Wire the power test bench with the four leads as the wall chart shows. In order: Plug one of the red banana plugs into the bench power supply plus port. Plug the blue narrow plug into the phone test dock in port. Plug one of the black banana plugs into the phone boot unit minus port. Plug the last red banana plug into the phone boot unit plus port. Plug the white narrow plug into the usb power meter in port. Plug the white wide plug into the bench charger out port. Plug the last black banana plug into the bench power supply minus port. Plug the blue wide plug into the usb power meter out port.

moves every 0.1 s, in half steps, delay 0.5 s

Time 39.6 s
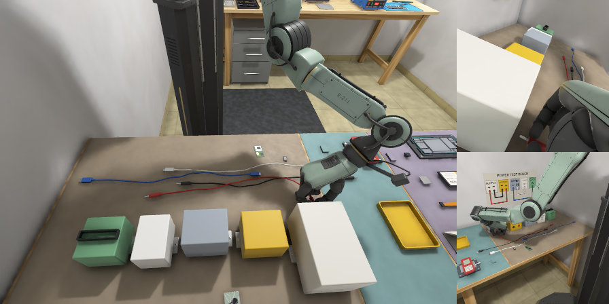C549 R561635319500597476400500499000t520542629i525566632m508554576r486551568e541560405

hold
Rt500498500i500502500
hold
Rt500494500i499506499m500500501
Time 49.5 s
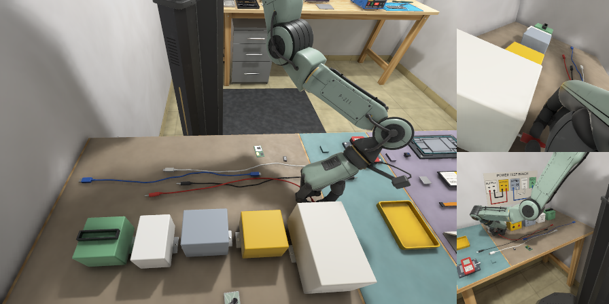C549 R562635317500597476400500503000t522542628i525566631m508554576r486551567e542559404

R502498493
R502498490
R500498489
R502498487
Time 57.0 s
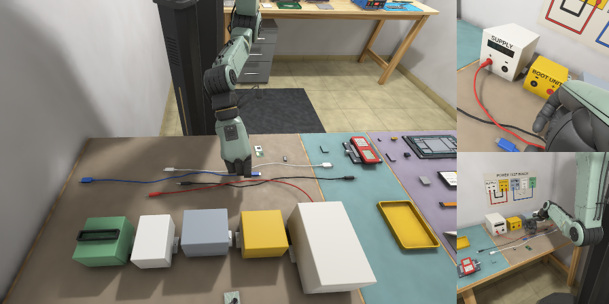C549 R516629346524597502507500400011t522535629i524577630m508553589r486549580e516570462

R504526502t500497502i500501502m500500501r500500501
R500512503t500499500i500499500
Rt499498501i499502501
hold
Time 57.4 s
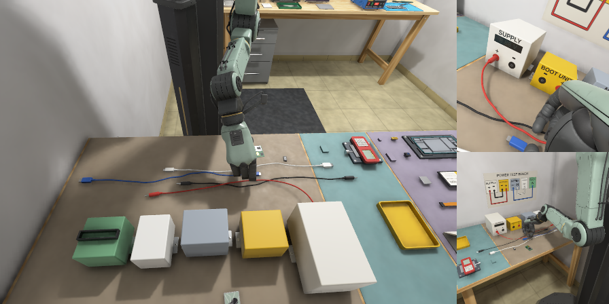C549 R521636346524597502507500400007t522538628i524575630m508553589r486549579e515570463

Ri499502501
Rt500501501i500500501
Rt500505501i500496501
hold
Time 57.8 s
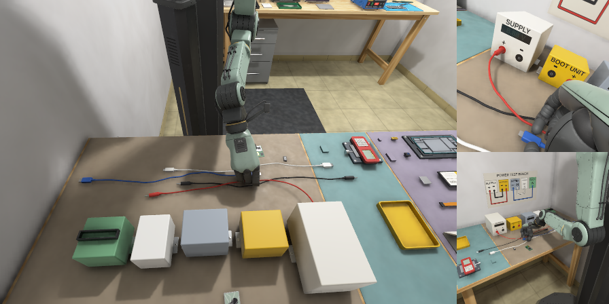C549 R523642346524597502507500400004t523539628i524573630m508553589r487549579e514570462

Rt500504500i501495500
Rt500499499i500498499
R500506503t500503498i501495498m500500499r500500499
Rt501507496i502492496m500500496r500500496
R498506504t501509496i502491495
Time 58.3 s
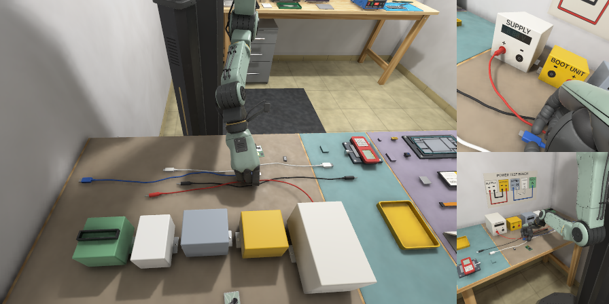C549 R523641347524597501507500400002t522541629i524573631m508553589r487549579e514570462

Rm500500496r500500496
Rm500500496r500500497
R500506506m500500496r500500497
Rm500500496r500501497
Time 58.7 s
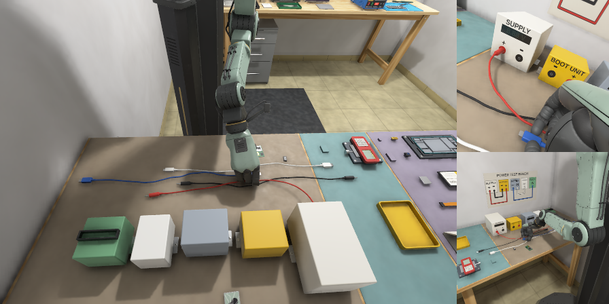C549 R523642346524597501507500400000t522542628i524571631m508553589r487549579e514570462

Rm500500496r500501497
R500508503
Ri501491496m500500497r500501497
hold
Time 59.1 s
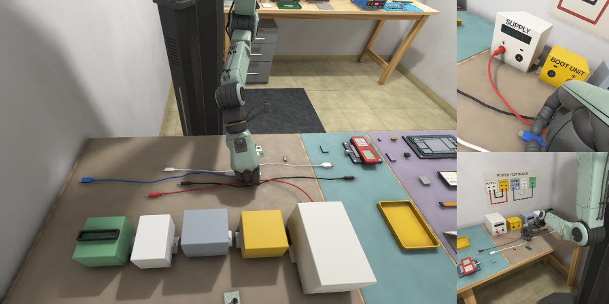C549 R523642346524597501507500400000t522543628i525570630m508553583r487549574e514570462

Rm500501498r500501498
hold
hold
R500496503
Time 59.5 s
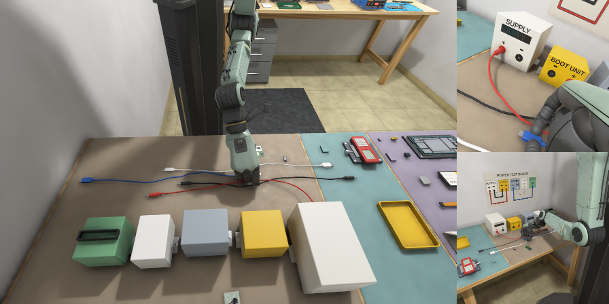C549 R523642346524597501507500400000t523543628i525570630m508553578r487550570e514570462

R498488504
R498472504501504499500t501507497i501493496r500501499
R498452504503508500500t501504499i501495498
R500432503506512503500
R497416503508516503500t501505498
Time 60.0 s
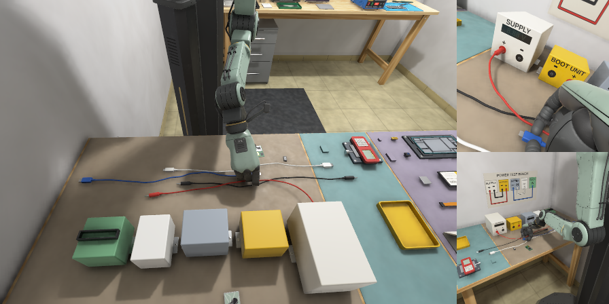C549 R523642346524597501507500400000t522543628i524570630m508554576r486551568e514570462

R488406508508520503500t500506497i501494497
R474402513508520503500t500507497i501493496
R455408522508520500500t501508497
R438418530508520500500i502491495
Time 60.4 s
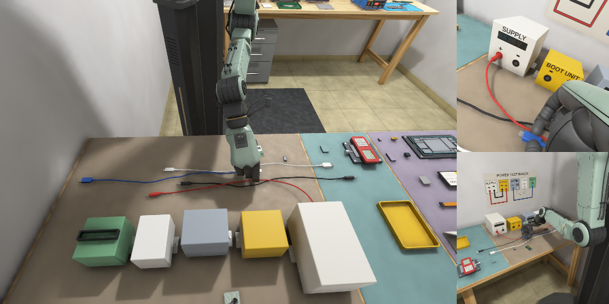C549 R523635347524597502504501400000t522543628i524570631m508554576r486552567e514570464

R428430537508518500500
R421436538508518500500
R412444540508520500500t501508496
R408452541507520499500
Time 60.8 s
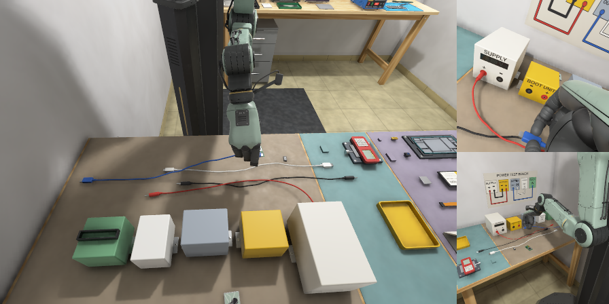C549 R520615348522598504490506401000t522543628i524570631m508554576r486552567e513569465

R405458541507520499500
R402464538506520500500
R398472534504520499500
R394480530504520499500
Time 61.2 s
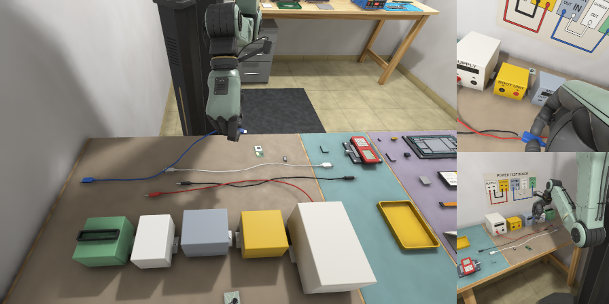C549 R506599355523597506475511404000t522543628i525570631m508554576r486552567e517569464

R389490524504520499500
R386500518501522499500
R388508511499522499500
R389516507499520499500
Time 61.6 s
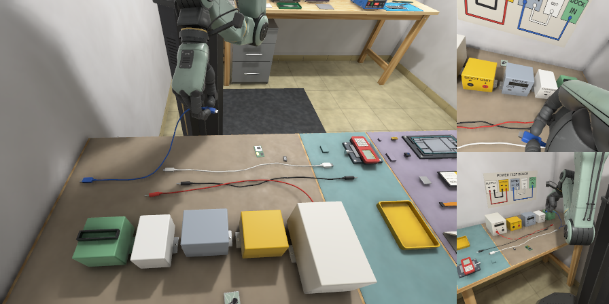C549 R486589363525597505461515409000t522543628i525570631m508554576r486552567e521571456

R391526500497522500500
R393534496496522501500
R397542489494522500500
R403550480493524501500
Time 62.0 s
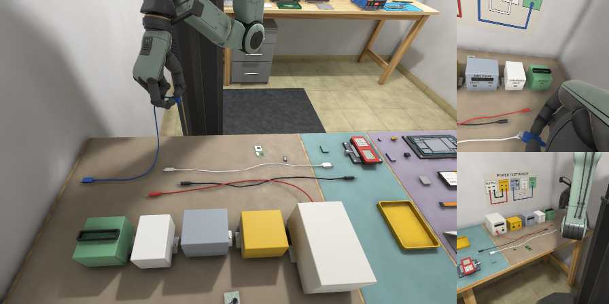C549 R463586367528596502447517417000t522543628i525570631m508554576r486552567e515572445

R415562472491524502500
R429572465491524502500
R457580453489524502500
R484584444489524502500
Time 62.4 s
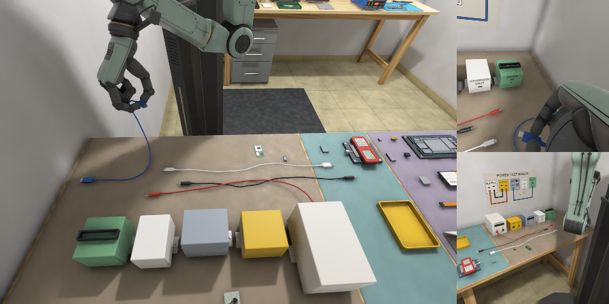C549 R440591366530595495435517426000t522543628i525570631m508554576r486552567e504572438

R504584436488526505500
R514578430488526505500
R522560420486526505500
R524544410486526505500
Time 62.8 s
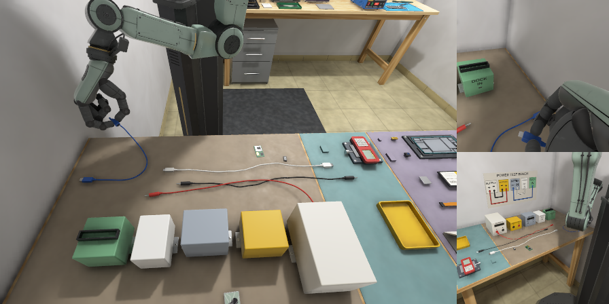C549 R422603359530594485423514437000t522543628i525570631m508554576r486552567e497571434

R520546422486526505500
R512550442486524505500
R508544468488518505500
R505530485493512504500
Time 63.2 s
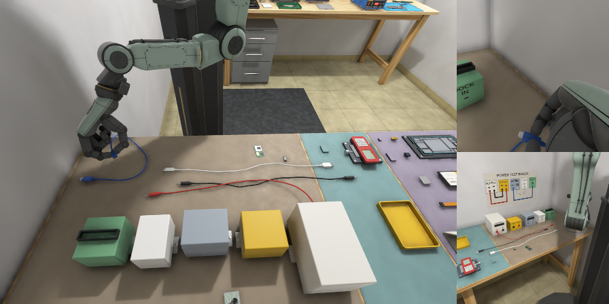C549 R421621344525593473413510452000t522543628i525570631m508554576r486552567e499571433

R502514496
Rt502505498i501494497
R499502501499502501500t501503499i500496498
Rr500500501
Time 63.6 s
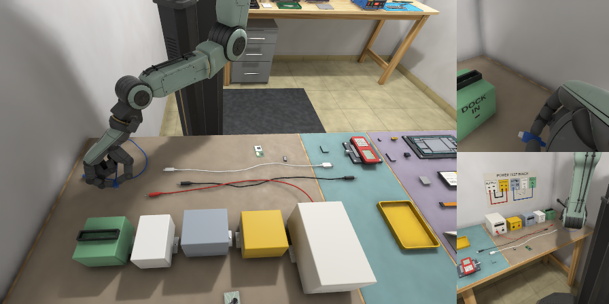C549 R424631327517590461405503468000t522543628i525570631m508554576r486552567e500570430

hold
Rm500500501
hold
hold
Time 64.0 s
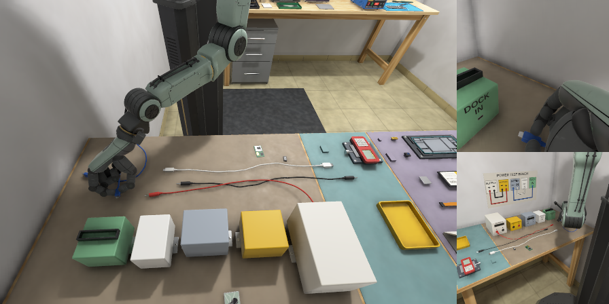C549 R425635324513589457404501473000t522543628i525570631m508554576r486552567e500570429

hold
R503500497503504500500t501505498r500499501
R506500489508508500500t501506498i501494497r500499500
R511500474514516503500m500500499
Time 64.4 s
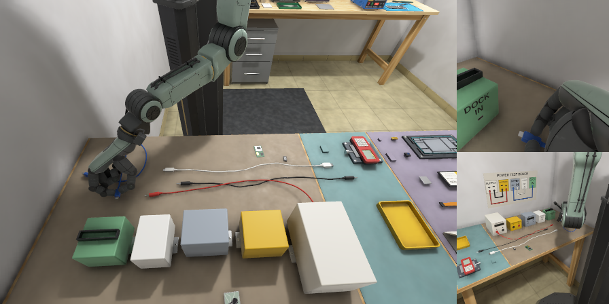C549 R425635324512589457403500474000t523543628i524570631m508554576r486552568e500570429

R514500462520522504500t501507497i501493496r500500499
R516498458522524504500t502509496i502491495
R515496457522524504500t502510495i502490494r500501500
R513496464515520502500t501512495i502488494
